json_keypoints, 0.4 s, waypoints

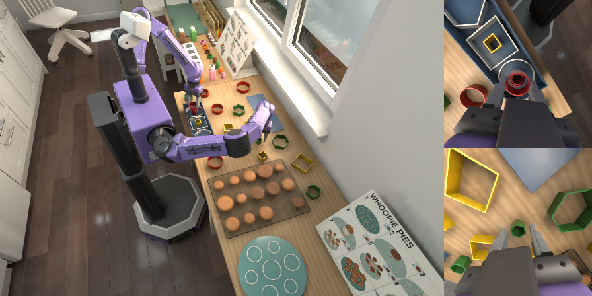R 551 -221 891, 0 0 -100, 77 -64 0, 48. L 329 146 927, -15 -11 -98, -58 81 0, 49. Base. Camera -15 -883 1928, 28 53 -80, 89 -46 0
{"right": {"points": [550.8, -221.6, 1011.0, 524.9, -199.5, 891.1, 576.9, -243.1, 891.0]}, "left": {"points": [347.3, 158.8, 1045.3, 309.2, 173.5, 927.4, 349.3, 117.8, 927.4]}, "base": [0.0, 0.0, 0.000]}

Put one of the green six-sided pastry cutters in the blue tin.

{"right": {"points": [551.4, -221.6, 1002.3, 537.7, -209.8, 882.4, 565.1, -232.9, 882.3]}, "left": {"points": [350.6, 160.0, 1005.2, 314.7, 169.2, 887.6, 347.9, 123.2, 887.6]}}
